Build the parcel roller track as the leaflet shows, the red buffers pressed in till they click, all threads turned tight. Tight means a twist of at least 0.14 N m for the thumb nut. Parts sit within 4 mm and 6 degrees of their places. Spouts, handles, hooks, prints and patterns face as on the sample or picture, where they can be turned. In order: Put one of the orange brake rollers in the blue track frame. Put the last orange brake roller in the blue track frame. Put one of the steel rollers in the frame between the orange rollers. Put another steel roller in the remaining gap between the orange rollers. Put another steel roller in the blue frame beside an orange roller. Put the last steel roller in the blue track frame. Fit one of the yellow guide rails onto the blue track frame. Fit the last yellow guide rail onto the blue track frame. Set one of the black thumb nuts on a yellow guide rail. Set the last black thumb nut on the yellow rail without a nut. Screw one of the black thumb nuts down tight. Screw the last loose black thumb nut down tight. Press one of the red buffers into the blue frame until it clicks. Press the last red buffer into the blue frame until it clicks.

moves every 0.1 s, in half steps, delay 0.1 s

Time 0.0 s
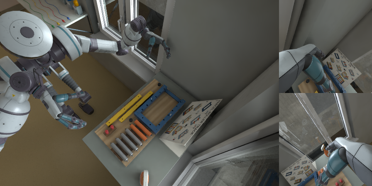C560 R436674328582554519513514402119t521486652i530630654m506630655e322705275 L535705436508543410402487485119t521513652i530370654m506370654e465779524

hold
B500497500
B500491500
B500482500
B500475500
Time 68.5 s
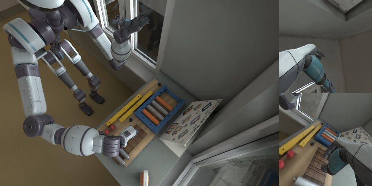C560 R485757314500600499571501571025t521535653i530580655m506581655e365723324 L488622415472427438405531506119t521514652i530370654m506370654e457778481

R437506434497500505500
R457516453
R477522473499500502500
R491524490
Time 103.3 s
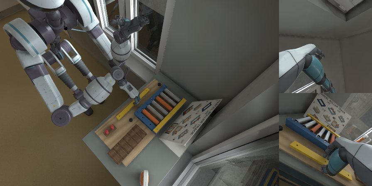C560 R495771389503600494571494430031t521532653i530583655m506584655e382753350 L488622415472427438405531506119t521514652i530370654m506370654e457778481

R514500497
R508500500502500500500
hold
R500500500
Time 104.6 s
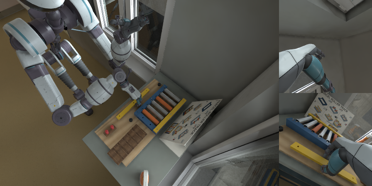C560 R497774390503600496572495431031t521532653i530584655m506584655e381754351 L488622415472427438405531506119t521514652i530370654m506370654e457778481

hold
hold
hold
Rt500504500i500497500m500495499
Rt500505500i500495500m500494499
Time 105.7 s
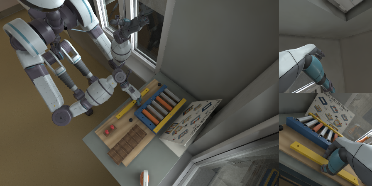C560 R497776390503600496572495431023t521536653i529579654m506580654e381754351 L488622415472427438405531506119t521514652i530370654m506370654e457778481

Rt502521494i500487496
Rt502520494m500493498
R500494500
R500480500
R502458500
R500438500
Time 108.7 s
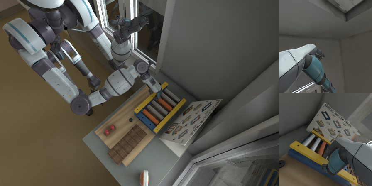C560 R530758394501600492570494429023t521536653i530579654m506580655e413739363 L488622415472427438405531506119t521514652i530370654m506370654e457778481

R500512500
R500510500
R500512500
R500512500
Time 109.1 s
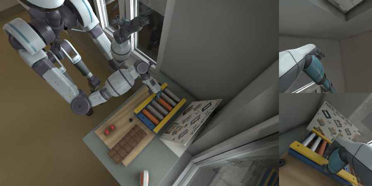C560 R530761394501600492570494429023t521536653i530579654m506580655e413739363 L488622415472427438405531506119t521514652i530370654m506370654e457778481

R500512500
R500512500
R500512500
R500512500
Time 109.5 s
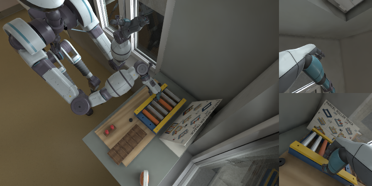C560 R530764394501600492570494429023t521536653i530579654m506580655e412741364 L488622415472427438405531506119t521514652i530370654m506370654e457778481

R500510500
hold
hold
R500500500
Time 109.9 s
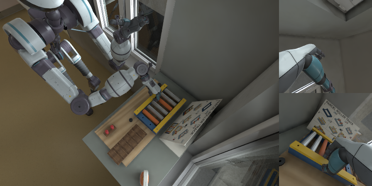C560 R530764394501600492570493429023t521536653i530579654m506579654e412741364 L487622415472427438405531506119t521514652i530370654m506370654e457778481

hold
hold
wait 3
R500500502t501511497i500493498m500496498
Rt500501500i500499500m500499500
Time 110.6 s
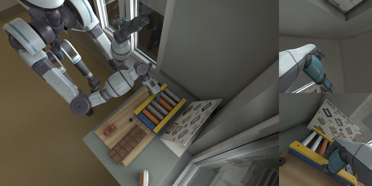C560 R530764394501600492570494429023t521536653i530579654m506579654e412741364 L488622415472427438405531506119t521514652i530370654m506370654e457778481

R500498502t500499500i500501500m500501500
R500496500
R500490500i500501500m500501500
R500482500t500499500i500501500m500501500
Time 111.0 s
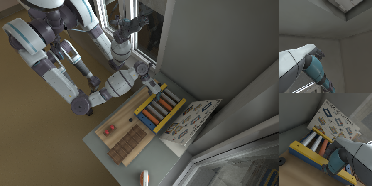C560 R530763394501600492570494429027t521534653i530580655m506581655e412741364 L488622415472427438405531506119t521514652i530370654m506370654e457778481

R500470500t500497500i500504500m500504500
R500464500
R500464500t501498500i500503500
R500472500
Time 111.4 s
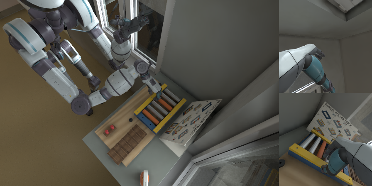C560 R530758394501600492570494429032t520532653i530583654m506584655e413739364 L488622415472427438405531506119t521514652i530370654m506370654e457778481

R502484500
hold
R500500500
hold
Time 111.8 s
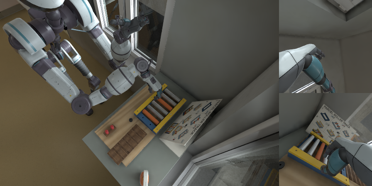C560 R530755394501600492570494429033t521531653i530584655m506585655e414738364 L488622415472427438405531506119t521514652i530370654m506370654e457778481

hold
Rt500499500i500503500
Rt499489502i498514503m500490493
Rt500474502i496526502m501477473
Rt500463500i493536499m502471452
Rt501469498i493530496m502482451
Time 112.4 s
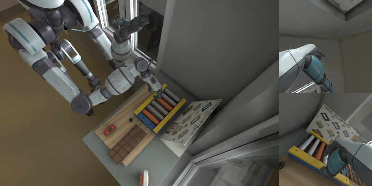C560 R530755394501600492570494429052t521514656i527605657m507566636e414738364 L488622415472427438405531506119t521514652i530370654m506370654e457778481

Rt501479496m501494468
hold
Ri500502499m500500496
Rm500500498
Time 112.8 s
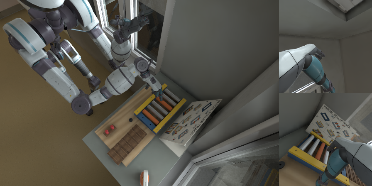C560 R530755394501600492570494429084t522488652i521628653m508554595e414738364 L488622415472427438405531506119t521514652i530370654m506370654e457778481

hold
hold
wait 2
R489500488500496500500t500509502i500490502
R475500475502494500500t500512502i500487502
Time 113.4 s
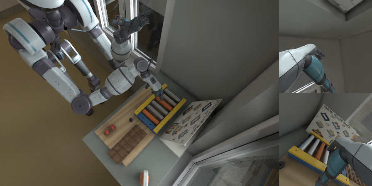C560 R530755394501600492570494429085t522486652i522629653m508554593e414738364 L488622415472427438405531506119t521514652i530370654m506370654e457778481

R456500456502490501500t499514501i500486501e448506451
R442500443504486501500t499512500i500488500e432506437
R427498426504482501500t499510500i499489500e413506427
R419500420506482500500t500510500i500489497e399508427
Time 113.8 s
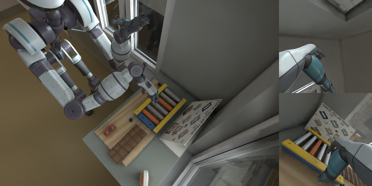C560 R521755384501600493576495435059t521503653i522611654m508554593e405739355 L488622415472427438405531506119t521514652i530370654m506370654e457778481

R416498416505480503500t501509497i501490491
R416500416505480503500t501510491i502490486
R416500416505480503500t502510485i503491484
R416504416507482502500t501509484i502491490e386490443
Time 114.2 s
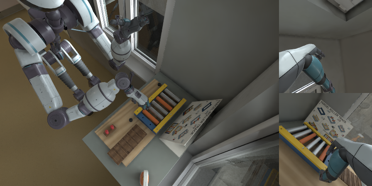C560 R504754368501600496584497446038t523516648i523595642m508554593e384740341 L488622415472427438405531506119t521514652i530370654m506370654e457778482

R422520423507482502500t501507488i501492495
R433540433504484501500t500506494i500497499
R460564459502490501500i500497500
R485576483
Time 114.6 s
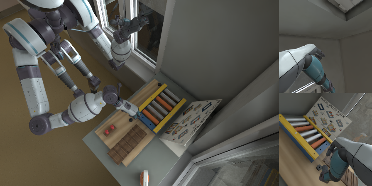C560 R489762352500600499590499457024t524526633i525587635m508554593e358740331 L487622415472427437405531506119t521514652i530370654m506370654e457778482

R500570500
R500550500t500504500
R500530500t500501500i500498500
R500518500t501504499i501495498m500500497
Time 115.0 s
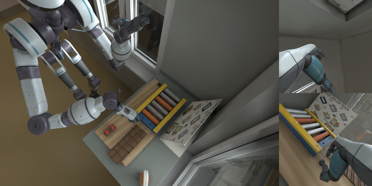C560 R489772352500600500590500457021t524529633i525586635m508554593e356744334 L488622415472427438405531506119t521514652i530370654m506370654e457778481

R500510500t501501500i500500499m501500500
Rt501502500i500502500m500500501
R500500500
Re499494496
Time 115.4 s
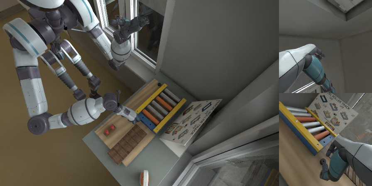C560 R489774352500600500590500457018t525531633i526585635m508554593e355745334 L488622415472427438405531506119t521514652i530370654m506370654e457778481

hold
hold
hold
hold
R502510500
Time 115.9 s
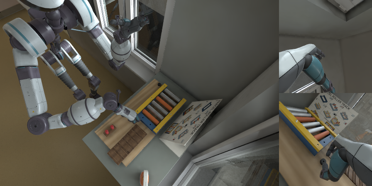C560 R489774352500600500590500457018t525531633i526585635m508554593e355744334 L488622415472427438405531506119t521514652i530370654m506370654e457778481

R502522500
R502530500
R501530498
R501526498
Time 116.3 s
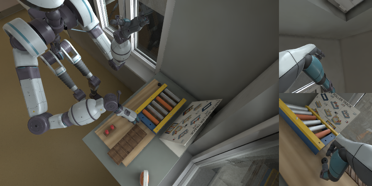C560 R489779352500600500590500457018t525531633i526585635m508554593e355746335 L488622415472427438405531506119t521514652i530370654m506370654e457778481

R500522500
R500512502
hold
hold
